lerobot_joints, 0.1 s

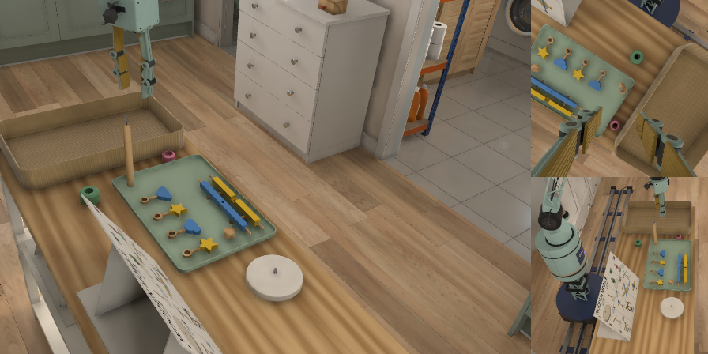R joints -13 24 112 0 42 -12, 687 157 307, 3 1 -100, -42 91 0, 64. Torso joints 155. Camera 195 -1041 946, 51 64 -58, 82 -57 9
{"j1.pos": -13.4, "j2.pos": 24.5, "j3.pos": 112.1, "j4.pos": 0.1, "j5.pos": 41.8, "j6.pos": -11.7, "grip.pos": 36, "t1.pos": 155.0}

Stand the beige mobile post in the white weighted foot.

{"j1.pos": -12.8, "j2.pos": 24.1, "j3.pos": 115.9, "j4.pos": 0.0, "j5.pos": 39.9, "j6.pos": -16.7, "grip.pos": 29, "t1.pos": 155.0}
